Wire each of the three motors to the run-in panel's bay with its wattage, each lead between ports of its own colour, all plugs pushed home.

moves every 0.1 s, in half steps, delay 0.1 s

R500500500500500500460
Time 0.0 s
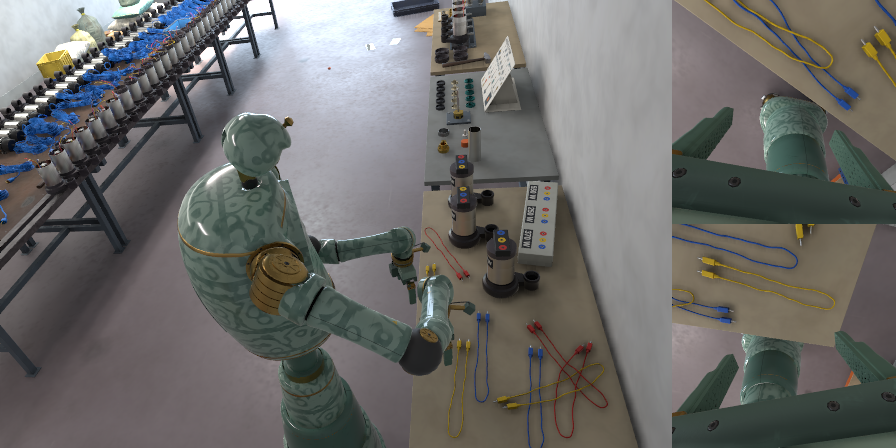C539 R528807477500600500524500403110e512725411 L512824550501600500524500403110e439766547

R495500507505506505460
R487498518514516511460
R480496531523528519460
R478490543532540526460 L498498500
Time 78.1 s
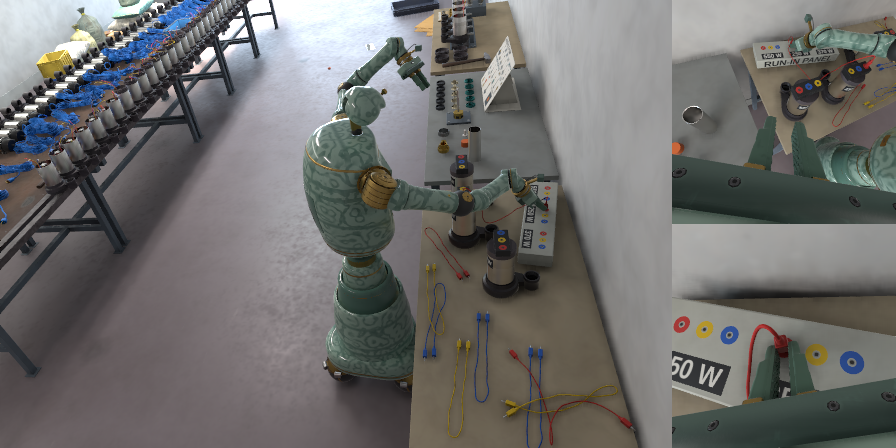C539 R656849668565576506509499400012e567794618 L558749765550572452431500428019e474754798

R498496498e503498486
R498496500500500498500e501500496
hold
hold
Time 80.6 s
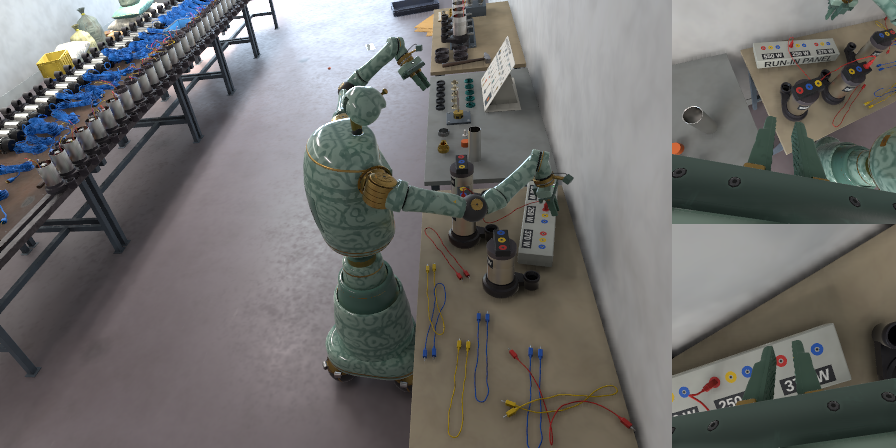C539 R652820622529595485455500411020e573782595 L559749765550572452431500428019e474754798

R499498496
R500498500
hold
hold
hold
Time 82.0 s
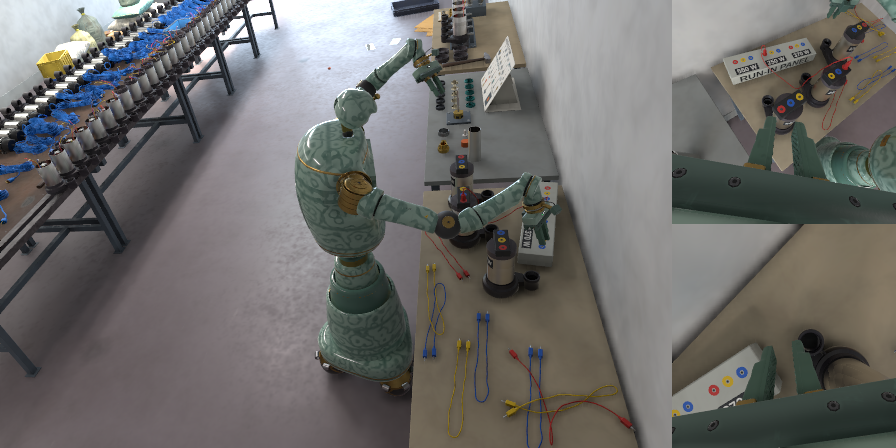C539 R629819582524595480435500424020e549781576 L571749744538572442416500445019e494754796

B497501487
hold
hold
hold
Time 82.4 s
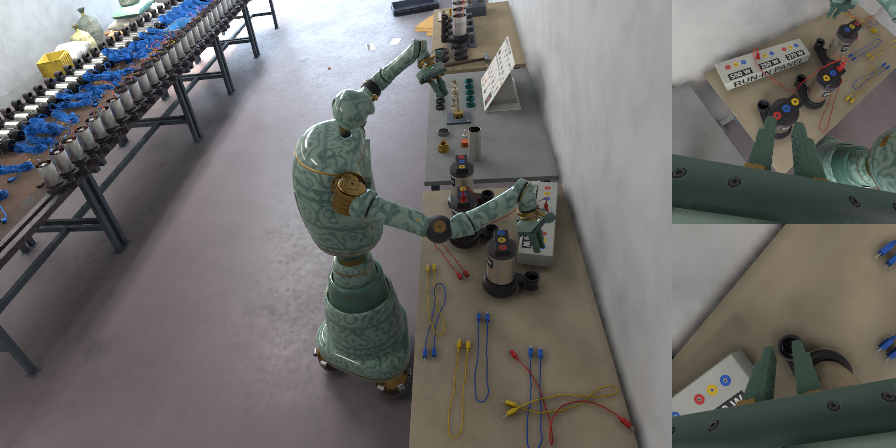C539 R625820576523595479432500427020e542781572 L573750741536572441415500448019e500754795

hold
R483506485504508503500
R464514465509516508500
R444522443514524513500
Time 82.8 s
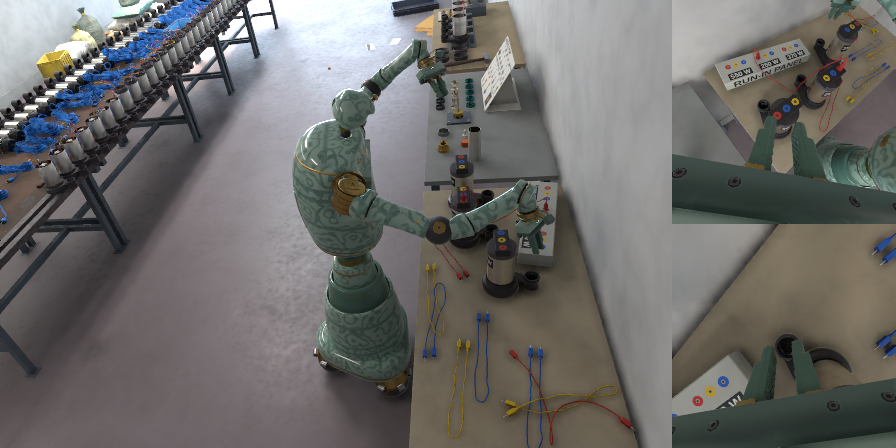C539 R622821574521596480429501429020e542782571 L573750741536572441415500448019e500754795

R428528430519530516500
R417536421523536517500
R410538416525540517500
R406540415526540515500
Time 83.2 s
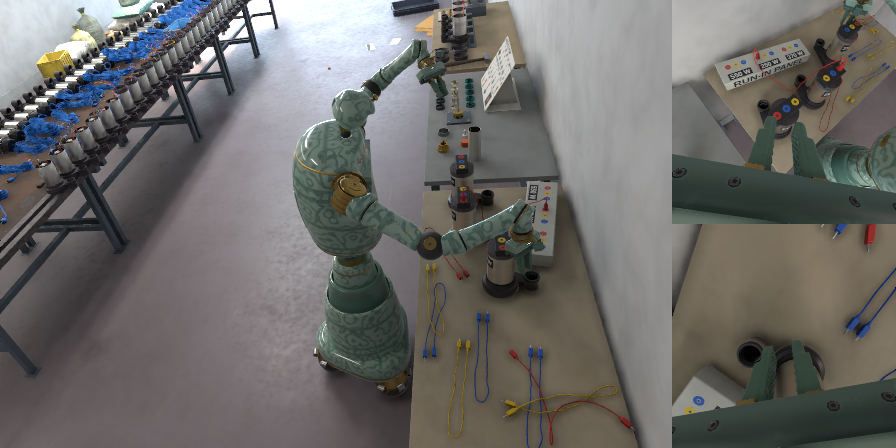C539 R604828557505600493413501451020e530787555 L573749741536572440415500448019e500754795

R406542417526540513500
R405544421526540511500
R405544421527540509500
R406542424526538505500
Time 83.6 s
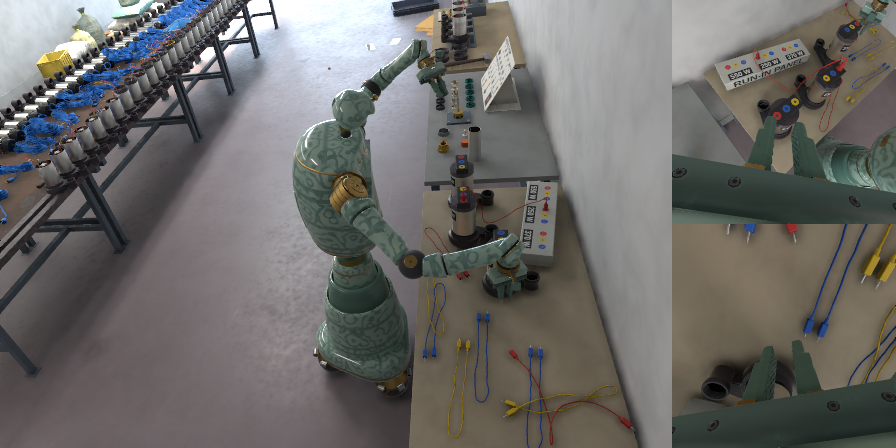C539 R586837542498599510403501476020e518790544 L573749741536572440415500448019e500754795

R408542424524538502500
R410542424524536502500
R410540424524536500500
R419534430523532498500
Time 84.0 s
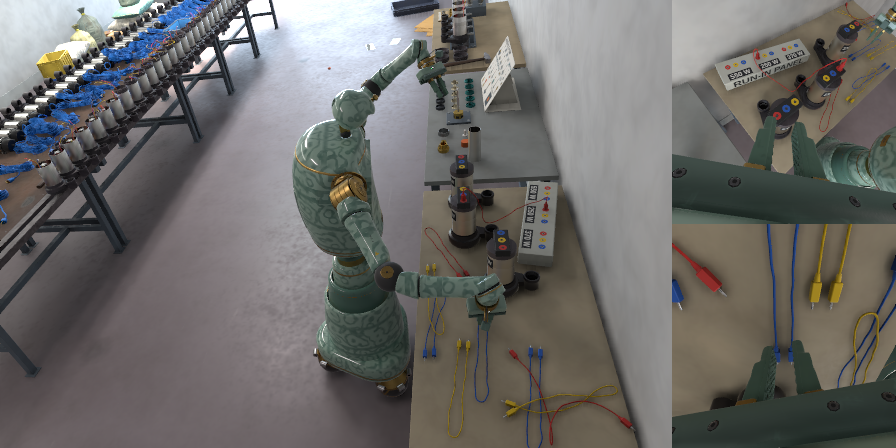C539 R567846525502596529400500504020e499790533 L573749741536572440415500448019e500754795

R430528438519528497500
R448522454514522499500
R463516469510514500500
R481508484504506499500
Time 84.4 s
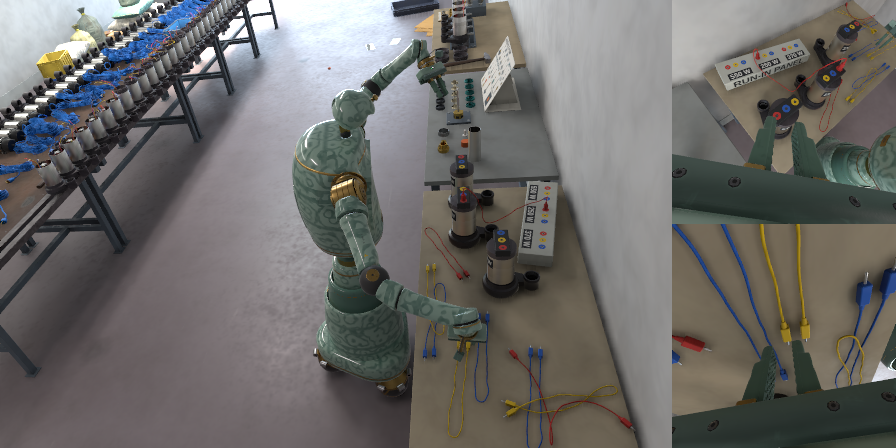C539 R553852513510591541403500524020e487788529 L573749741536572441415500448019e500754795

R493502497500502500500
hold
hold
R500500500
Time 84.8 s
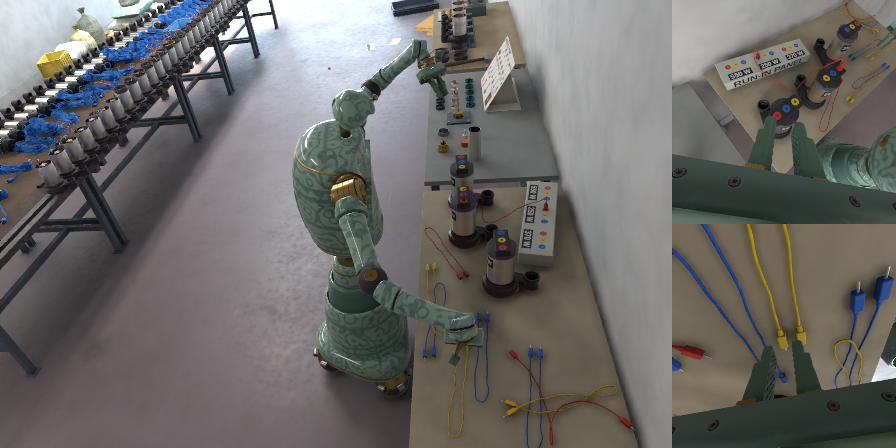C539 R552853512511591541403500525020e486788528 L573749741536572441415500448019e500754795

hold
R504508509
R510524524
R514538535500502500500
R515546537
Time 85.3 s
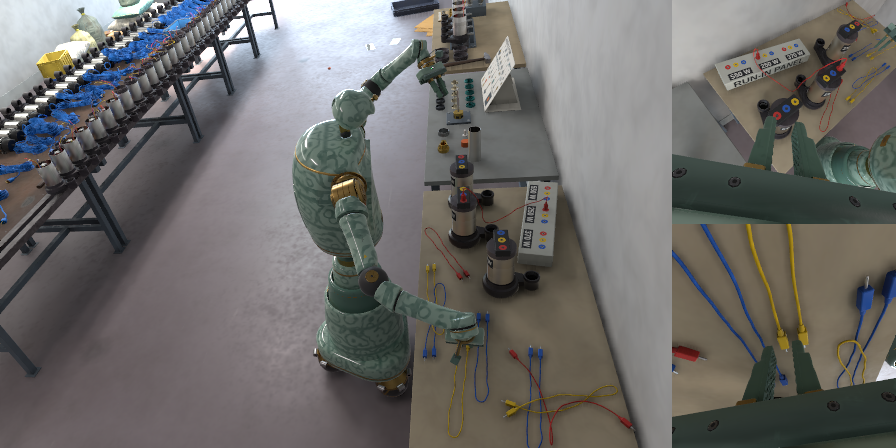C539 R553856515510591541403500525020e487789529 L573749741536572441415500448019e500754795

R511544530
R505536517
R502524509
hold
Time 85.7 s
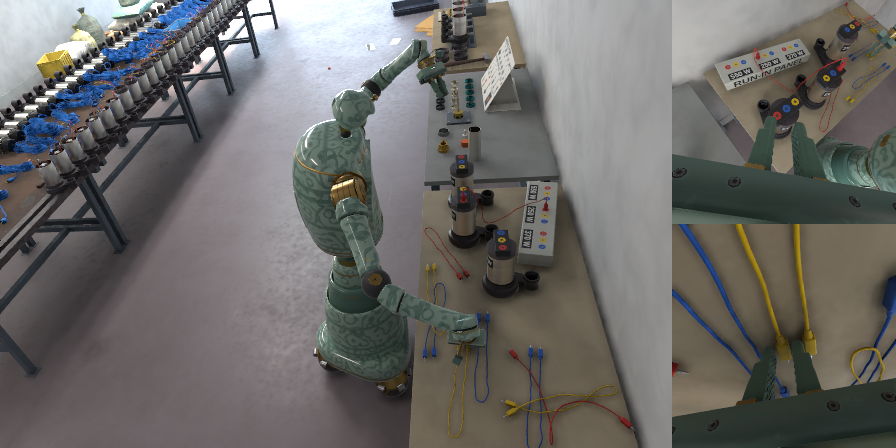C539 R555865521511591541403500526020e488795532 L573749741536572441415500448019e500754795

hold
R498498500500500500480
hold
hold
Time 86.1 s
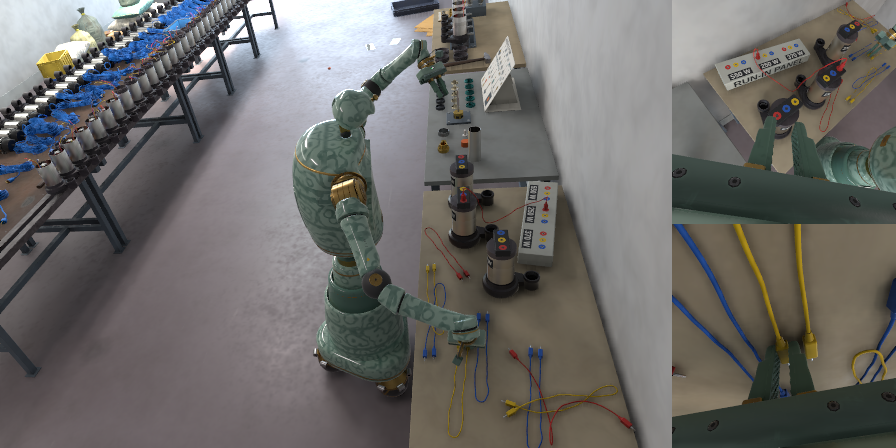C539 R555866521511591541403500526012e488795533 L573749741536572441415500448019e500754795

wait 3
R500478500
R501452506498498500500
R503434525494488501500e481470480
R505426550487476504500e483468483
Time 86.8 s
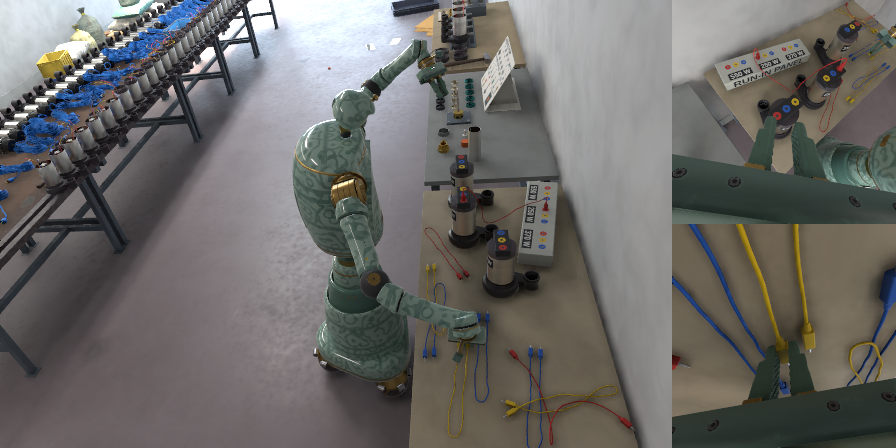C539 R555861521511591540403500525012e486793531 L573749741536572441415500448019e500754795

R506428574479462504500e495462483
R510432589473454503500e508468489
R513432596471452501500e521484498
R517428597470450496500
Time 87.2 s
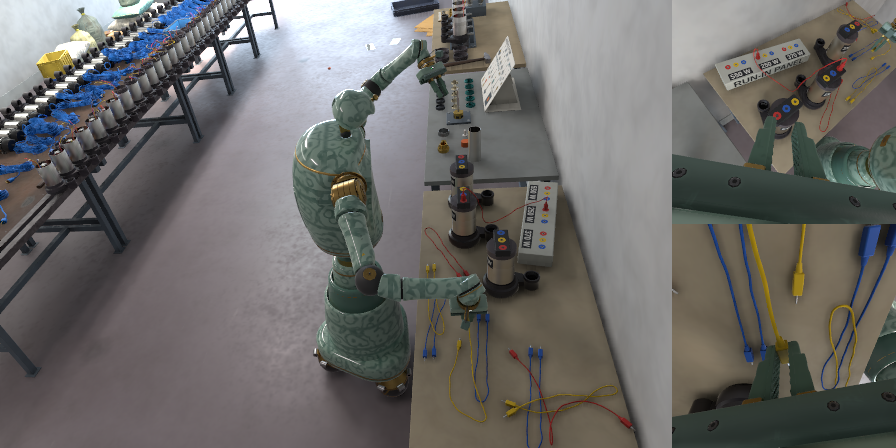C539 R557846536500596527400500500012e485785527 L573749741536572441415500448019e500754795

R519428595471450494500
R521426593471452493500
R523422594472452489500
R524422592472452485500
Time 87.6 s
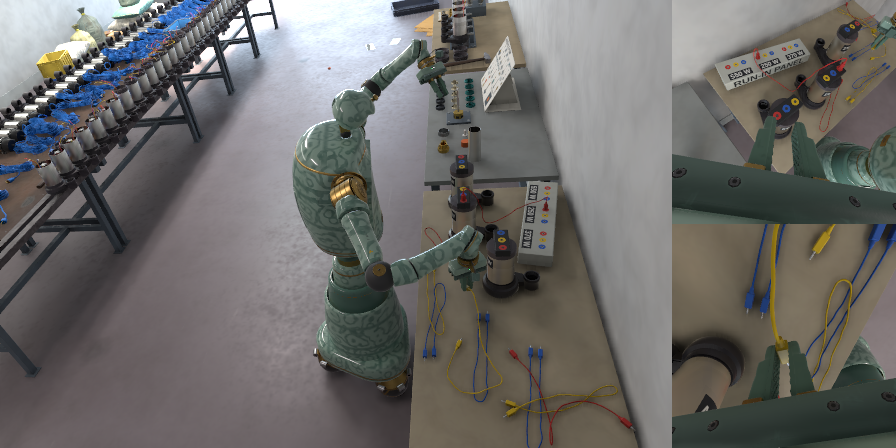C539 R561830556499600504406500465012e494784529 L573749741536572441415500448019e500754795

R525420594475452483500
R525420596475452481500e580456527
R525420596478452478500e578432527
R524418598480454476500e576424530
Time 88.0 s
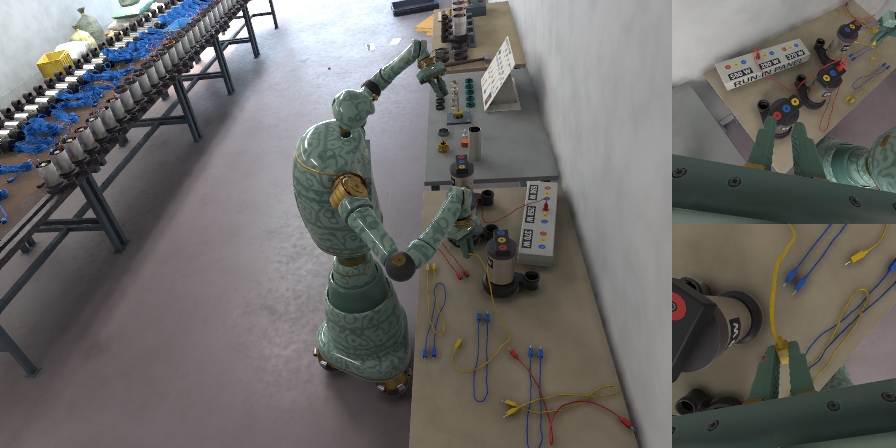C539 R567811579516597483428500430012e515775536 L573749741536572441415500448019e500754795

R522420602480454474500e574424540
R521424604483454472500e568426549
R521428606485454469500e561440554
R518432609488454467500e558464560
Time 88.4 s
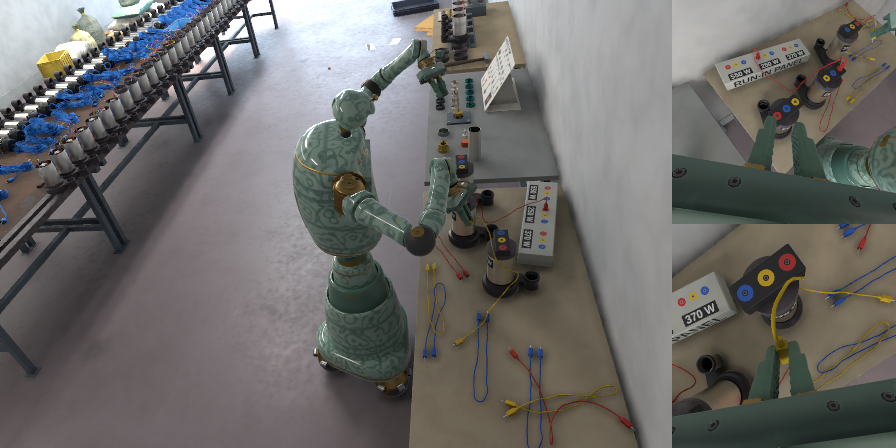C539 R571797598538590479452500412012e526763543 L573749741536572441415500448019e500754795

R513440614490454468500e556486569
R512448620492454464500
R507462623497454463500
R502478629501456464500e542550581
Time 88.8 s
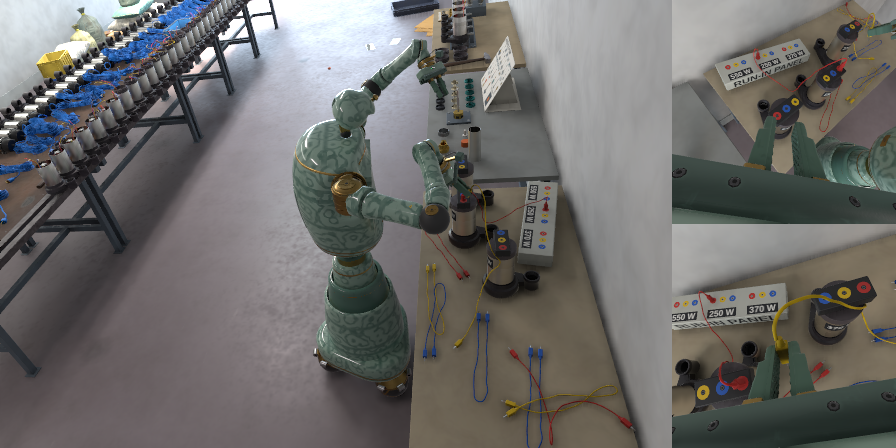C539 R575784623565575490485499401012e539758558 L573749741536572441415500448019e500754795

R497496634503458464500e534578588
R494514631505460464500e521594583
R496530609506466471500
R501546582504476478500e491584539
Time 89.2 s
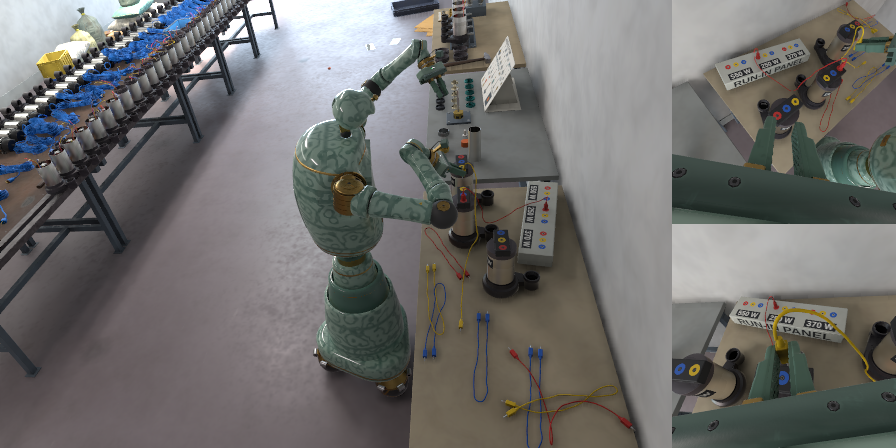C539 R575782651582556513516500401012e546771576 L573750741536572441415500448019e500754795

R508556544504486489500e483564513
R513562517e483542493
R516556503e488524488
R512546500500500500500e492516490
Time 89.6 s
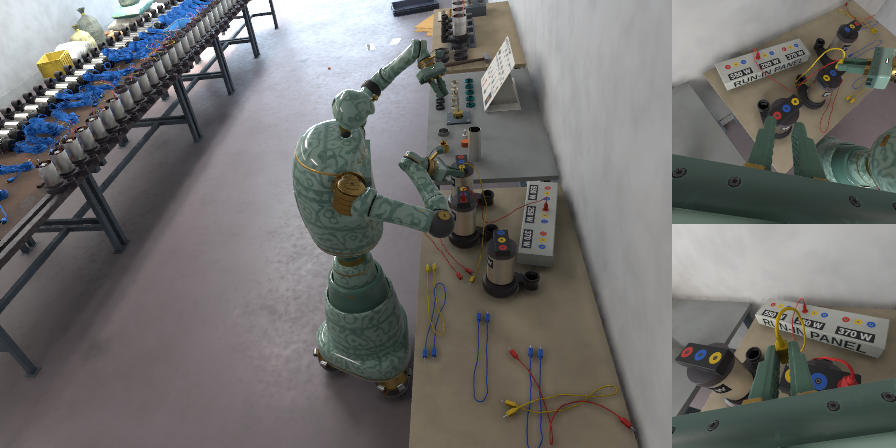C539 R576793663585547524528500404012e544784581 L573750741536572441415500448019e500754795

R506526499
R502508498
hold
hold
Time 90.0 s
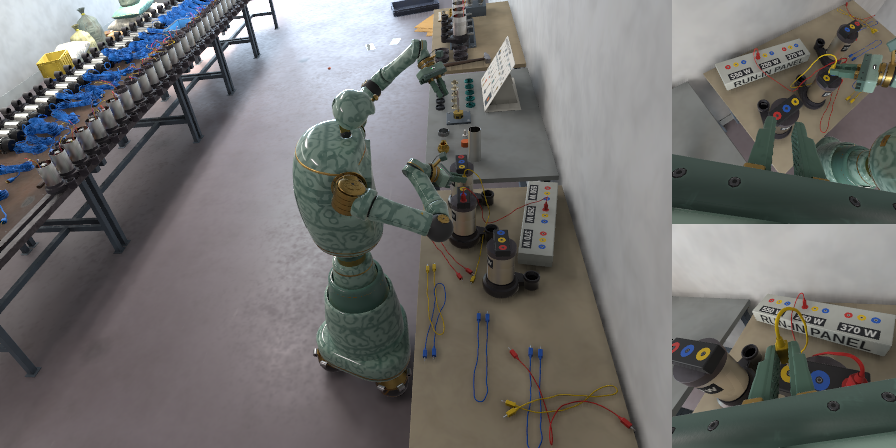C539 R578799663585547525528500404012e543787579 L573749741536572441415500448019e500754795

hold
R496508499501500492500
R490516500501500486500
R490518500502500490500
R494516501501500496500
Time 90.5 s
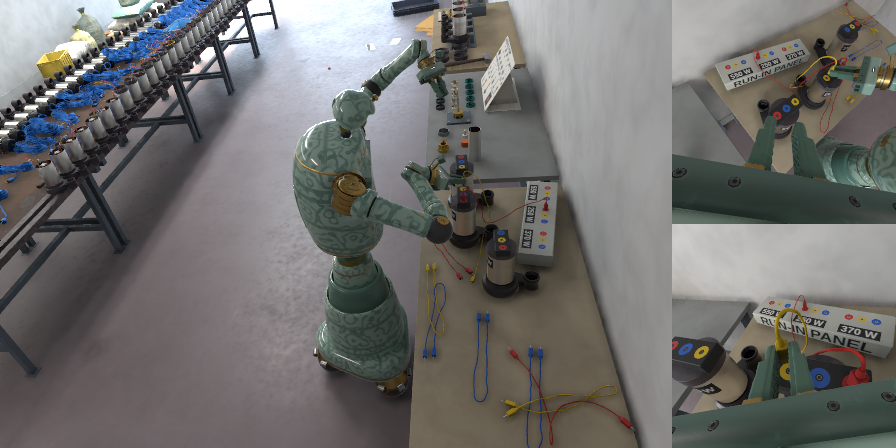C539 R577801663587542525528499404012e542789579 L573750741536572441415500448019e500754795

R498516500
R500514500
R500510500500500500500
hold
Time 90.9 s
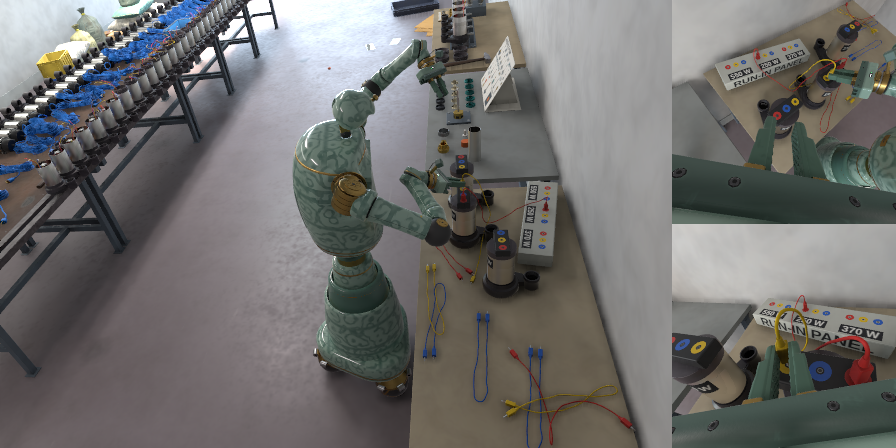C539 R577804663588540525528499404012e541791579 L573749741536572441415500448019e500754795

hold
hold
R498506500500500502500
R500512500499500504500
R500518500
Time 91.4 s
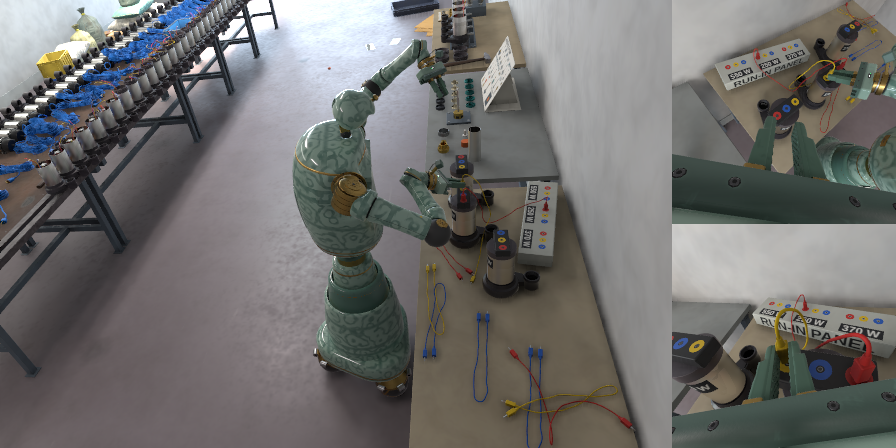C539 R577805663588540525527499404012e541791579 L573749741536572441415500448019e500754795

R500520500499500506500e500496498
R502520500
R502518500497500506500
R502518500497500506500
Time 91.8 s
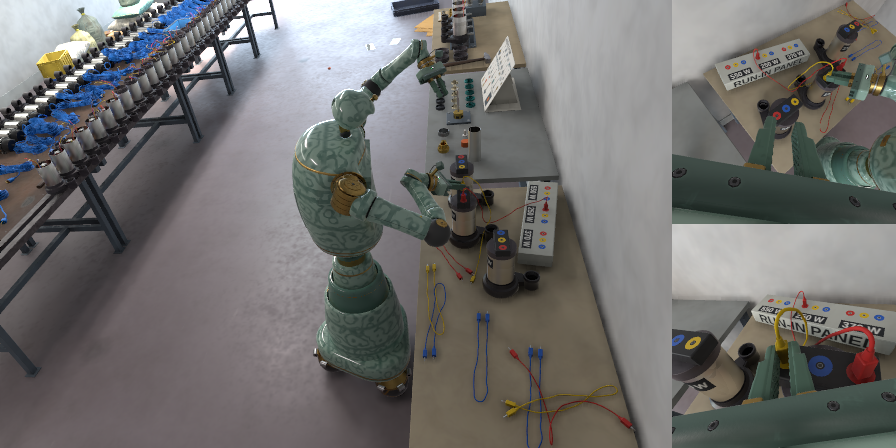C539 R577807663588541525527500404012e541791579 L573749741536572441415500448019e500754795

hold
R500512500497500504500
R498506500500500502500
R498502500500500500500
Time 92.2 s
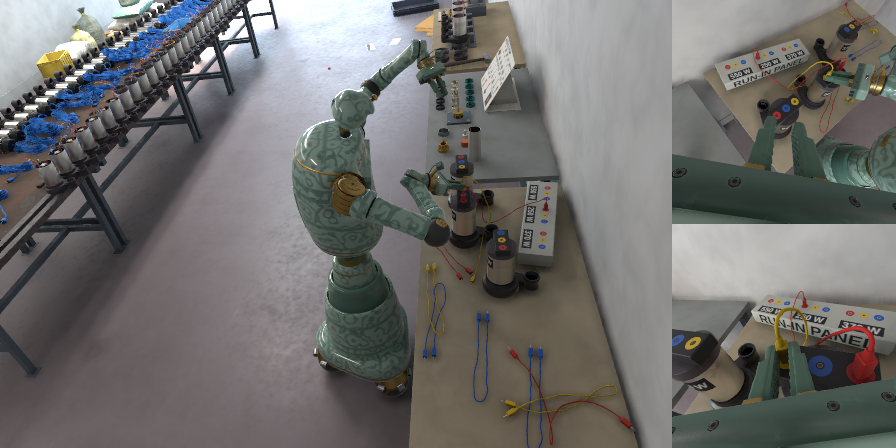C539 R577807663588541525527499404012e541791579 L572749741536572441415500448019e500754795

R498500500
R498498500
hold
hold
R498498500500500498510
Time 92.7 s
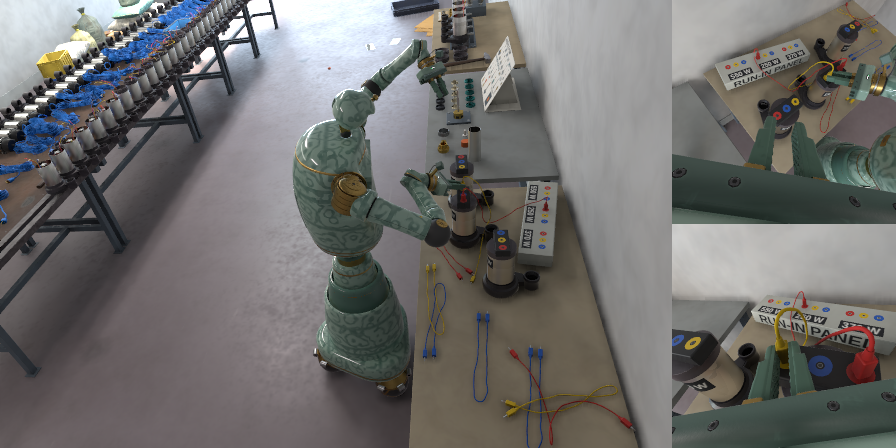C539 R577807663588541525527499404012e541791579 L573749741536572441415500448019e500754795

R498498500500500498508
hold
hold
R489496496
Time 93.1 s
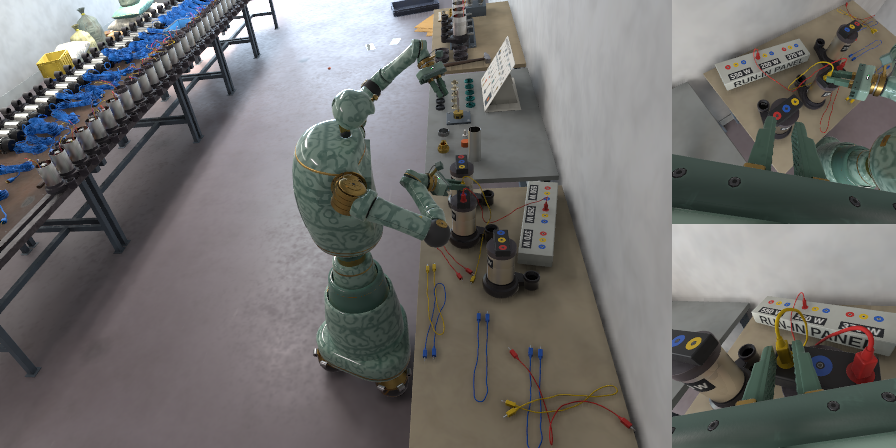C539 R577807663588540525527499404020e541791579 L573749741536572441415500448019e500754795

R471486491
R462466485500498502500e497504495
R466442477497498506500e503492494
R494430466494496511500e508464477
